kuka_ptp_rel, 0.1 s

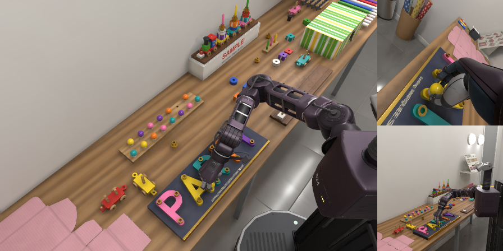R joints 60 55 -73 125 59 -58 21, 426 -86 73, 0 0 -100, 64 77 0, 18, tips 12 21 104, 20 52 105, 4 53 104, -8 35 47, -18 35 43. Torso joints 646. Base. Camera 486 366 994, 2 -61 -79, -100 -3 -1

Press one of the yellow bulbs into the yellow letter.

PTP_REL {A1 0.34, A2 0.06, A3 0.19, A4 0.27, A5 0.36, A6 -0.36, A7 0.11}
GRIP(3.4)
